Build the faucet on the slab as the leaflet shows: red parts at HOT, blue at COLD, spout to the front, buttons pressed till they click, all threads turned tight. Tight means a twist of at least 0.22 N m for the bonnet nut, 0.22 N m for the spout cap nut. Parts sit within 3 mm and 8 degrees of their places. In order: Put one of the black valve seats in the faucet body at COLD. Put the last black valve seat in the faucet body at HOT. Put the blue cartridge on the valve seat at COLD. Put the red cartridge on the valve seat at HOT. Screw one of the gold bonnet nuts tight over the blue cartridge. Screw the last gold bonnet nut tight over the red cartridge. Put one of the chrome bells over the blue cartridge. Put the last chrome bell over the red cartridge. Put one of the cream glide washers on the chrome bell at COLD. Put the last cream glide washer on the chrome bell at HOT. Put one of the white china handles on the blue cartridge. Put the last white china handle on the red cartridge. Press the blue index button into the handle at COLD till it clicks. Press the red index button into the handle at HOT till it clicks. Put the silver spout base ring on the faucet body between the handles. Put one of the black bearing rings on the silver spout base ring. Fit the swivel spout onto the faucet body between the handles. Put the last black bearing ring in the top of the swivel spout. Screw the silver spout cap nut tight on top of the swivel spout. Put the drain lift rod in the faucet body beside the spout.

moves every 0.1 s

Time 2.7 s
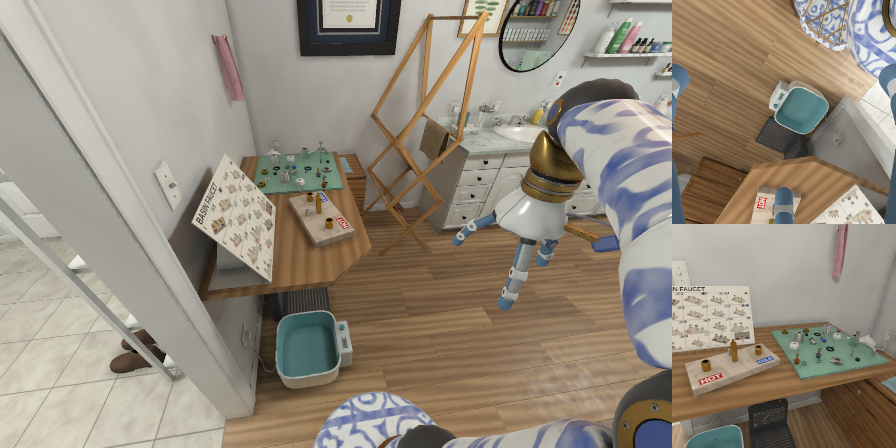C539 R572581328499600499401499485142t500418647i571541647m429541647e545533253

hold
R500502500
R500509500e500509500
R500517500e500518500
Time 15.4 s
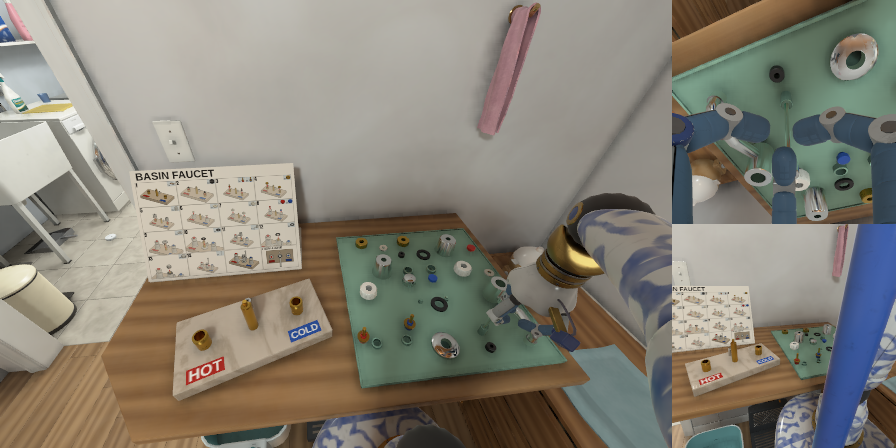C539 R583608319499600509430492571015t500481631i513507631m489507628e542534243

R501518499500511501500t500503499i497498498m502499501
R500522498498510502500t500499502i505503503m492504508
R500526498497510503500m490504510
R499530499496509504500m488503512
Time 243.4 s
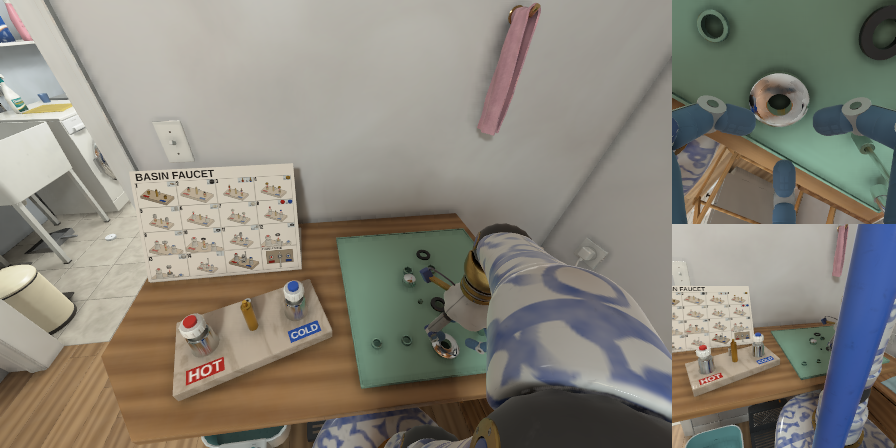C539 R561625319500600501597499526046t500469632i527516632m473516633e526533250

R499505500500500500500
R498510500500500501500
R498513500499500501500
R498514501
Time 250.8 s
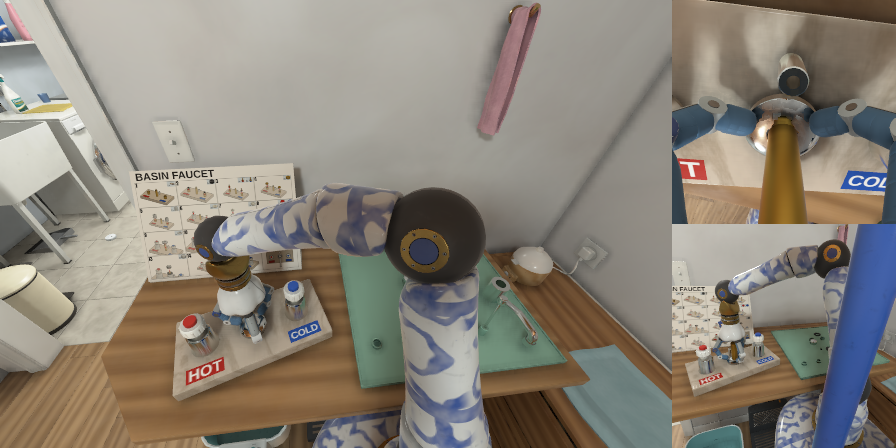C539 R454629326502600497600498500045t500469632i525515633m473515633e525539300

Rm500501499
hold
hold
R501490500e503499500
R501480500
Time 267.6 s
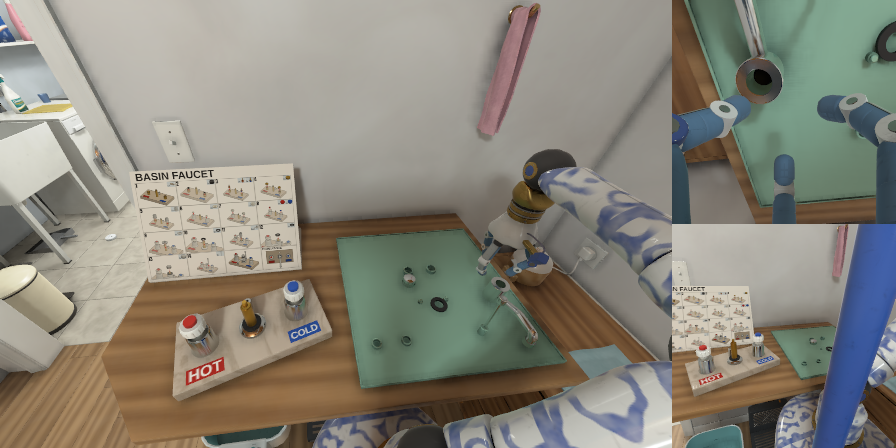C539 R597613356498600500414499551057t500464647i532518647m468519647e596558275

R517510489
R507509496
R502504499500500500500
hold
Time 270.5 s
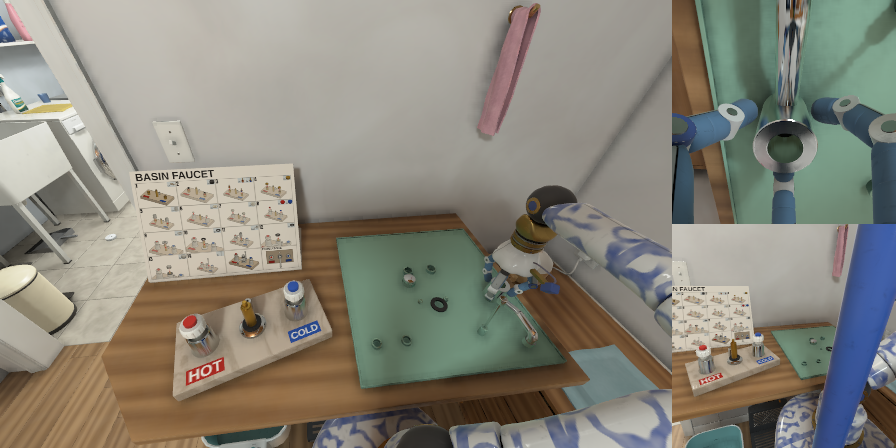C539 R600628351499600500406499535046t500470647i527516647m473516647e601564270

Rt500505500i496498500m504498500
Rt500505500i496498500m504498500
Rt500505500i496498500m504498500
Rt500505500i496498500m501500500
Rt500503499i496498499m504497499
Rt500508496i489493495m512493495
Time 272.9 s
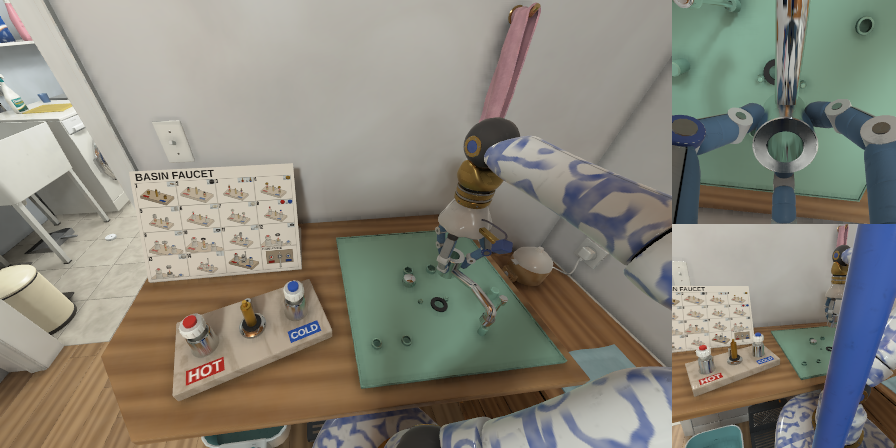C539 R557596344502600496403503526035t500476646i522513646m478513646e581546270

R435497490497496501500
R435497490498496501500
R436497490498496500500
R436497490497496500500
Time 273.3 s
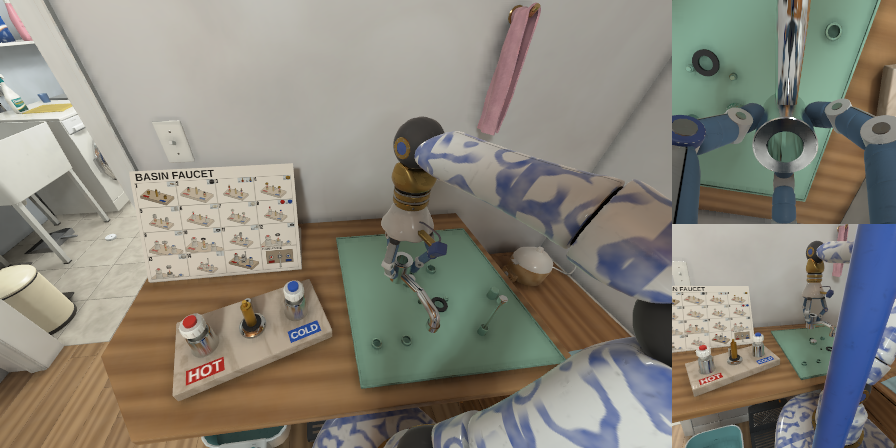C539 R530595339504600493402505520035t500476646i522513646m478513646e570540275

R435497490497496501500e462486512
R435497490497496501500e456486509
R436497490498496500500e450488505
R439497491498496500500e444490498
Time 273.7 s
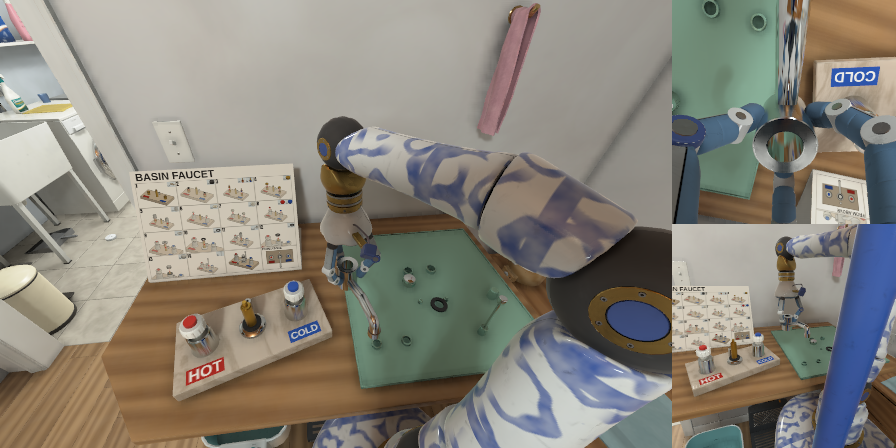C539 R506594335505599489401506514035t500476646i522513646m478513646e551534279

R453497493498497501500e450493492
R468497495e458495488
R477496496500499501500e496501511
R477497497500499501500e518506533
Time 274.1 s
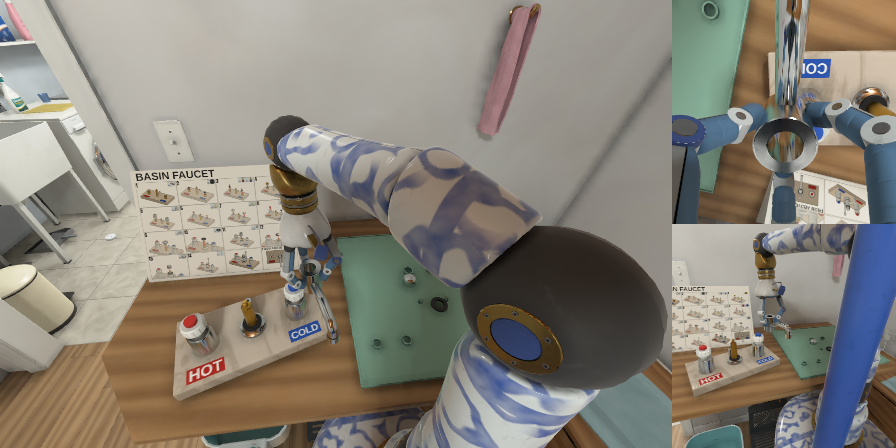C539 R488593332506599488401507511035t500476646i522513646m478513646e537532278

R478500499499499501500e510507532
R469499497499499501500
R454498493499498500500
R445500492498497500500
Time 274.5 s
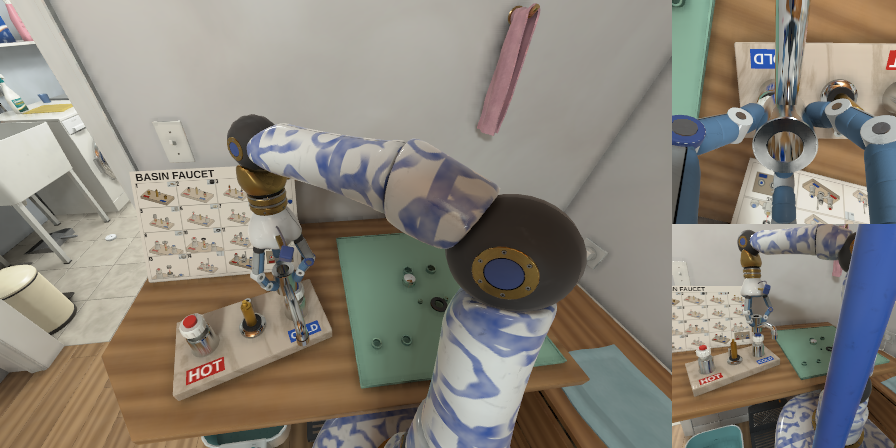C539 R476593330505599487401507509035t500476646i522513646m478513646e536536293

R446502491
R457504492499498501500i482488491
R473507495
R488508498
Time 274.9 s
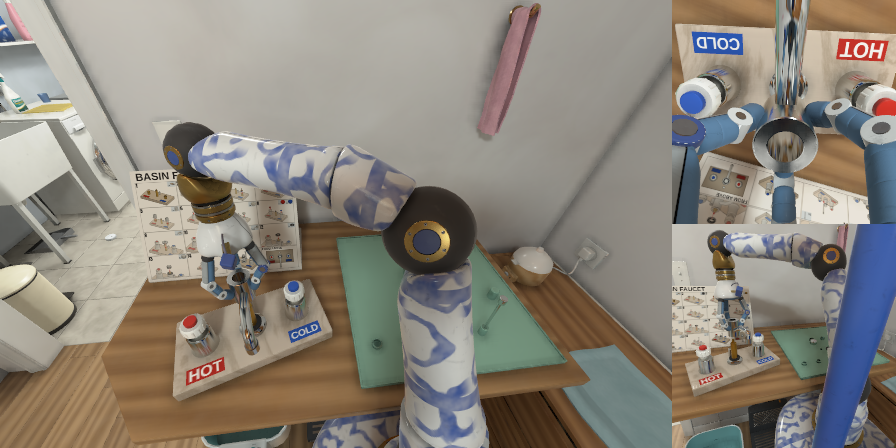C539 R455595326507599485400508505035t500476646i523513646m478513646e525542304

R497504499
hold
hold
R501503498498499500500
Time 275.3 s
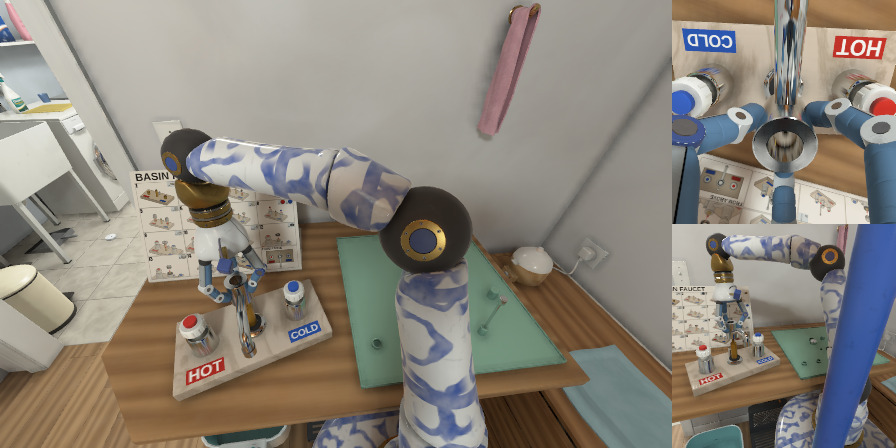C539 R454597326506599485400507505035t500476646i523512646m478513646e525542305

R502508497497498499500
R502511498
R501513500
R500515500
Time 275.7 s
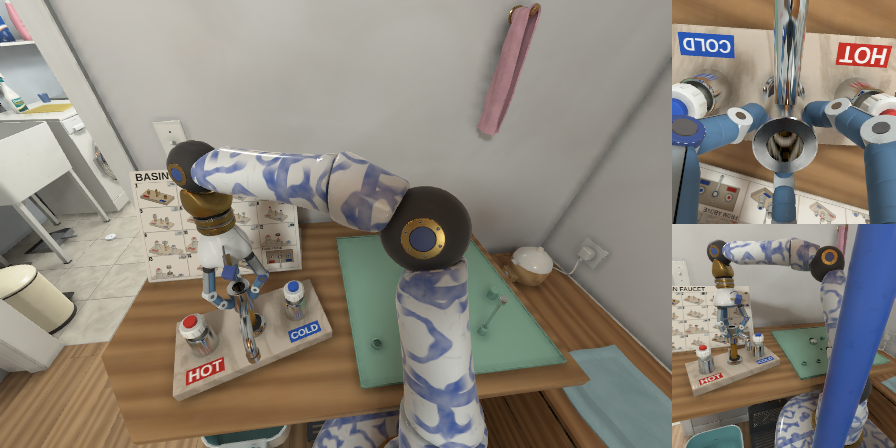C539 R454602325507598483400508503035t500476646i523512646m478513646e525542306

R500516500
R500520499
R501524499
R501523500
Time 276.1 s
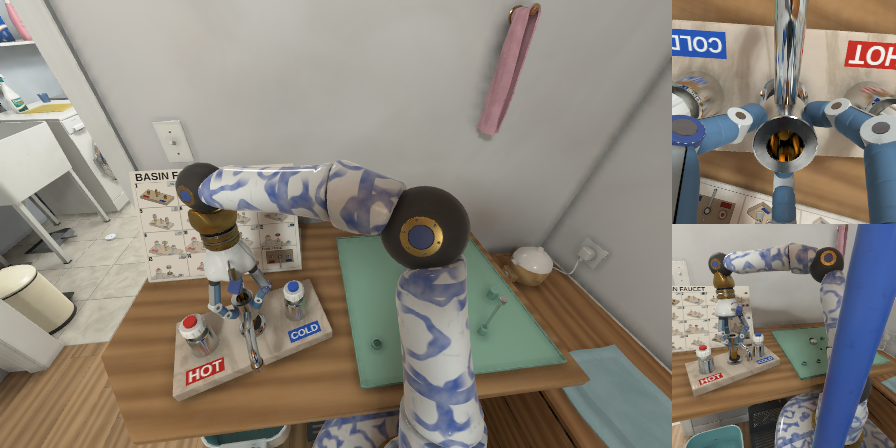C539 R454611325507598483400508504035t500476646i523512646m478513646e526543307

R500519500
R500513499
R501508499
hold
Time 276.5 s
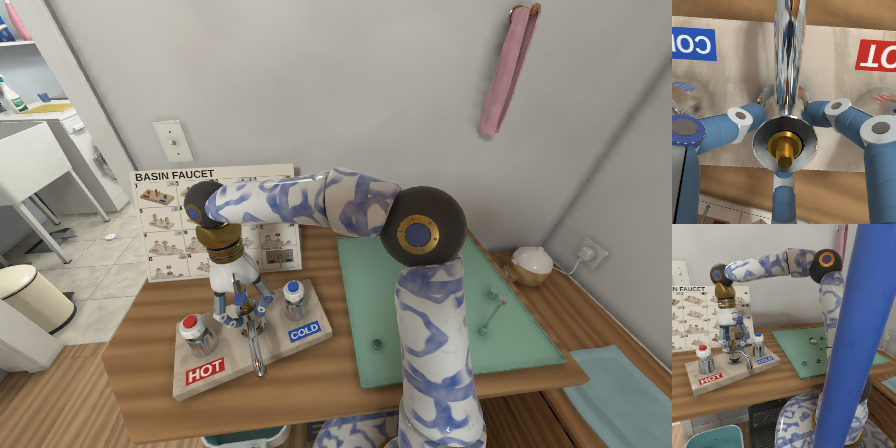C539 R454617325507598483400508504035t500476646i523512646m478513646e526544308

R500500500
hold
Ri481489490m516489492
R501500499t500511495i485492493m512492495
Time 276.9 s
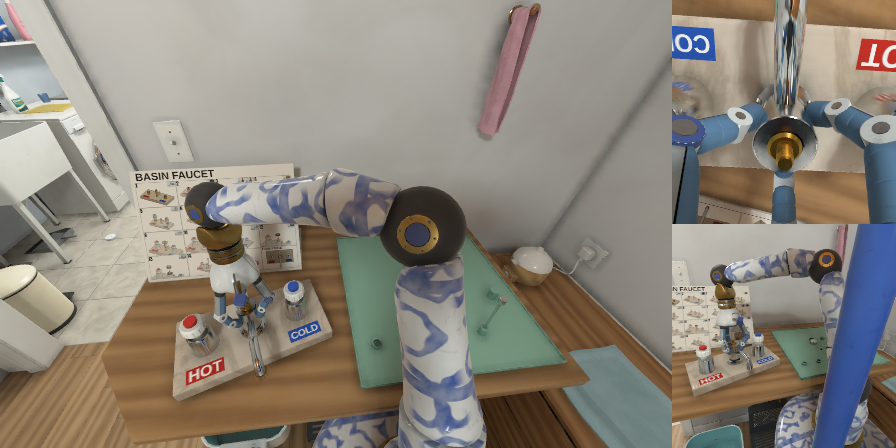C539 R454617325507598483400508504035t500476646i523512646m478513646e526544309

Rt500504499i495497498m504497499
Rt500499500i501500500m500501500
R500499500t500499500m500501500
Rt500498500i502500500m499501500
Rt500498500i502501500m499501500
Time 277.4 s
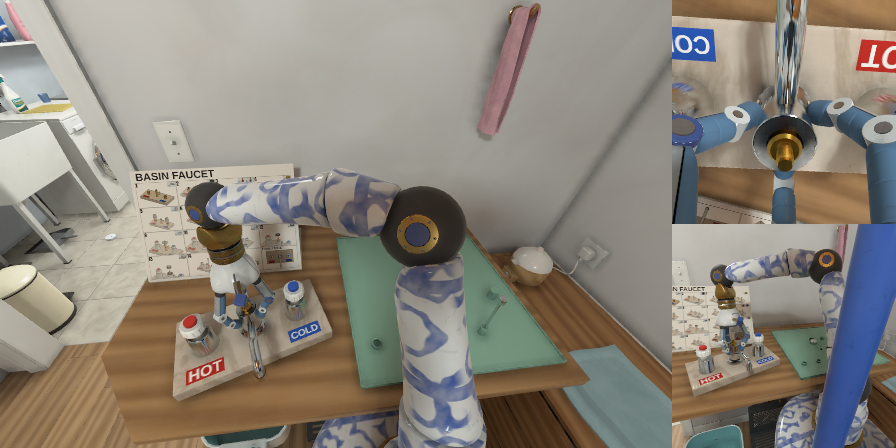C539 R454617325507598483400508504039t500473647i524514647m476514646e526544309

Rt500494500i505503500m495503500
Rt500493500i505503500m493504500
Rm496503500
Rm498501500
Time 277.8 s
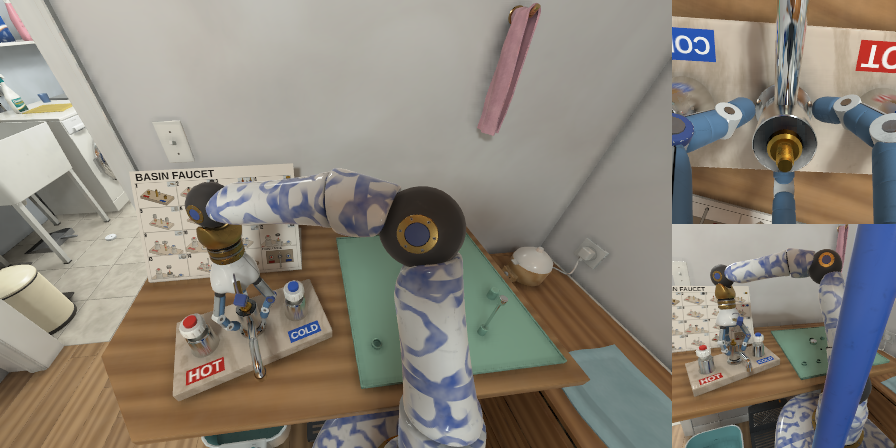C539 R454617325507598483400508504052t500466647i529516647m470517646e526544309

Ri501501500
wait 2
R500496500
R500493500
R500494500
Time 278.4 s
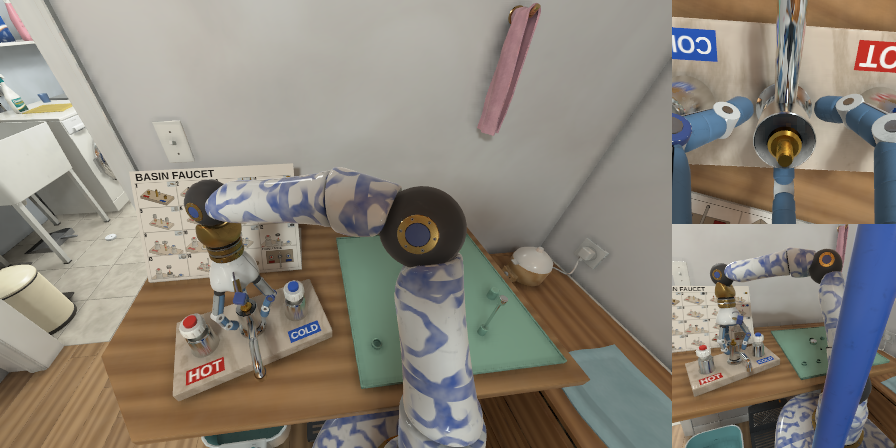C539 R454616325507598483400508504053t500466647i530517647m470517646e526544308

hold
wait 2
Rt500497501i502501501m498501501
Rt500486503i512507503m488507503
Rt500469504i526515504m474515504
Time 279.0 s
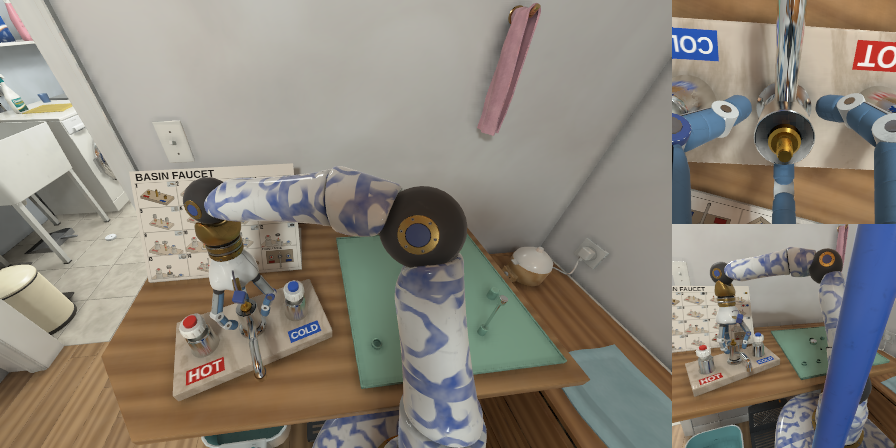C539 R454615325507598483400508504061t500461648i533519648m467519648e526544308

Rt500462500i535520499m466520500
Rt500468497i530517497m470517497
Rt500481496i518511496
hold
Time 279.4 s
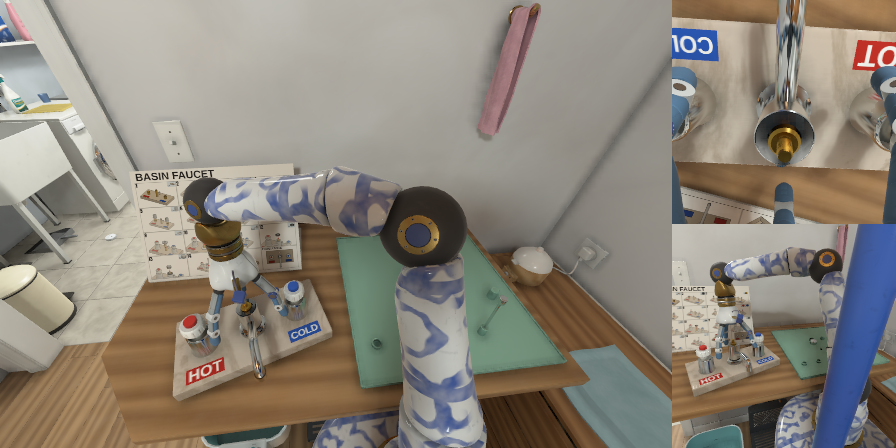C539 R454615325507598483400508504142t500421648i569539648m431539648e526544308

hold
hold
R500494500t500511500i496497500m505498500
R500488500t500513500i491494500m510495500
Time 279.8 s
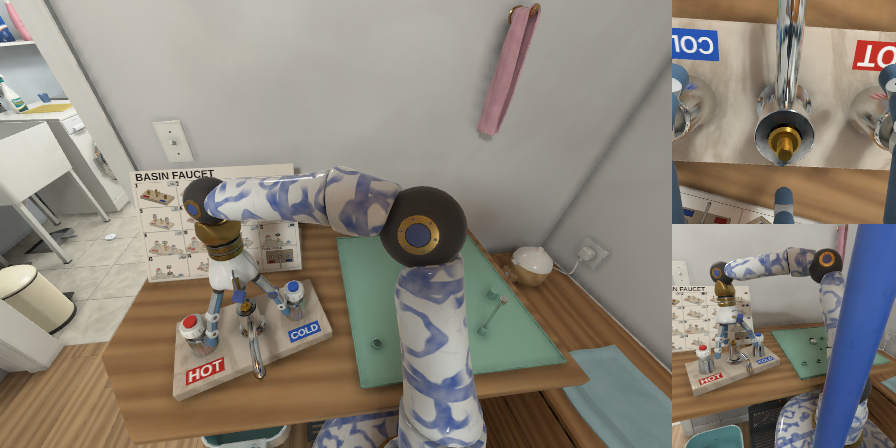C539 R454615325507598483400508504142t500418647i571541647m429541647e526544308

R500481499i491495499m509495499
R500476500t500507499i492495499m508495499
R502476500t500505499i491495499m509495499
R505479500t500505500i490495500m510494500
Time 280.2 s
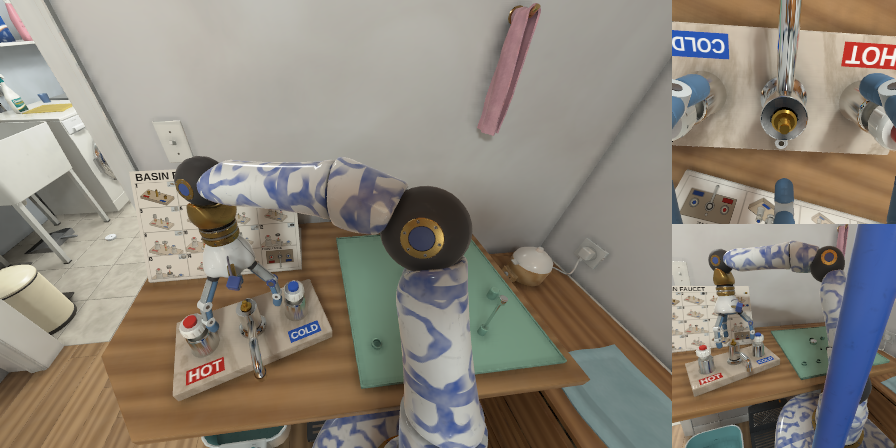C539 R454607325507598483400508504120t500433647i559534647m441534647e526542306

R513483502501501499500t500505500i490494500m511494500
R523488504501502499500t500507500i489494500m511494500e515492487
R534493505501503500500t500507500i490494500m511494500e522489479
R542498506501504500500t500508500i490494500m510494499e523487470
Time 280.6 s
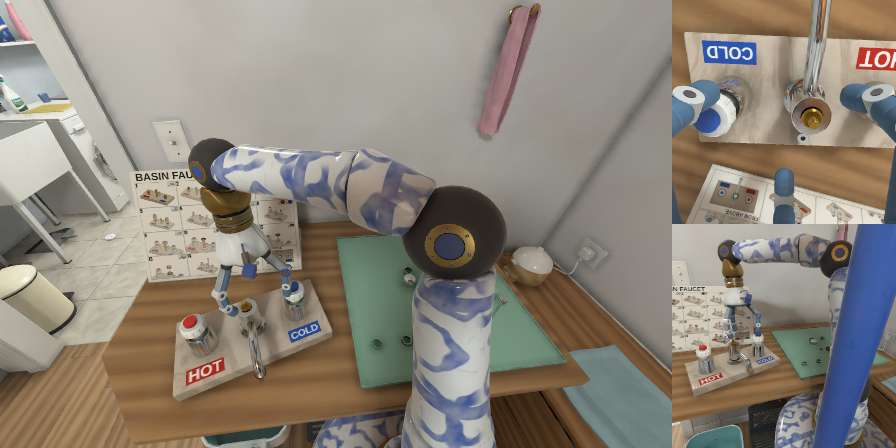C539 R464600327506599484400508506093t500441647i545526647m455526646e532539299

R545501507502504499500t500508500i490494496m510494495e518486464
R545503508502504499500t500508500i490494492m510494491e510487459
R544505507501504499500t500508500i489494488m511493488
R543507505501505499500t500510497i496498494m504497494e465491440
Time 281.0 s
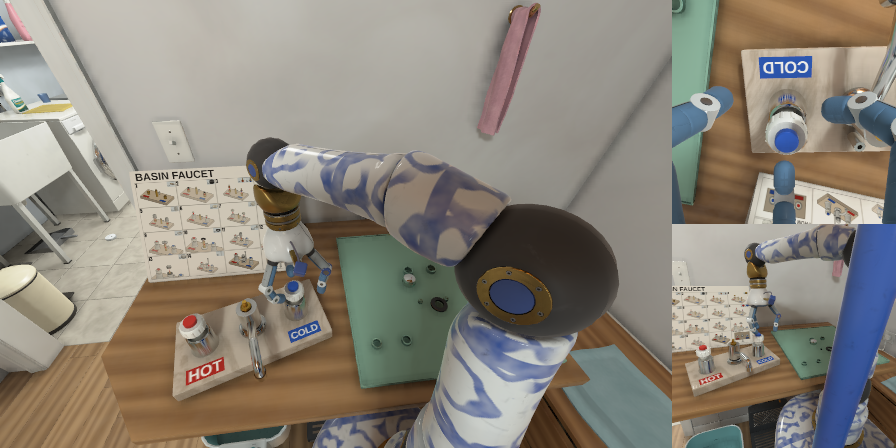C539 R482601331505599487401507513065t500451647i532518639m469518638e536533281

R543507506502505499500t500512492i496498494m504498495
R542505505503505499500t500512489
R546505507502505500500t500510491i499499499m501500499
R545506507502506500500t500507499i495497497m505497497
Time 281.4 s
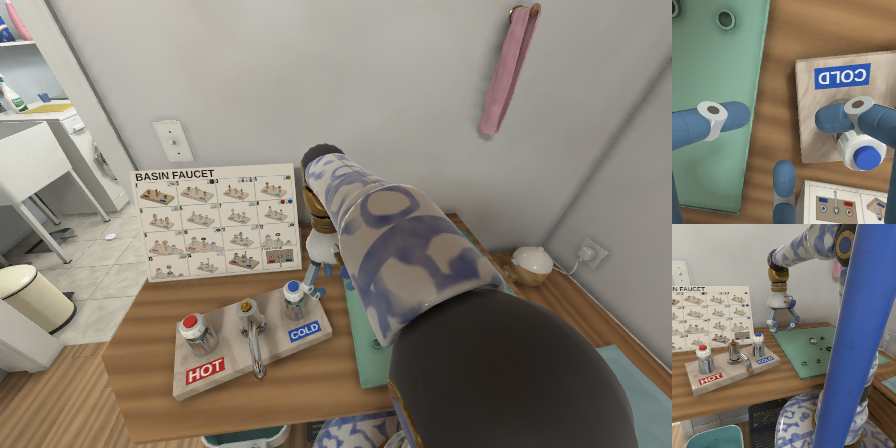C539 R501604334503599489402506521050t500466636i528516634m473516633e520532262

R544506507503506499500t500498501i499499499m500500499
R545506506502505499500t500500497e496501497
R545507507502505500500t500501498i497498499m502498499e499500501
R544507507502506500500t500500499i501501500m499500500
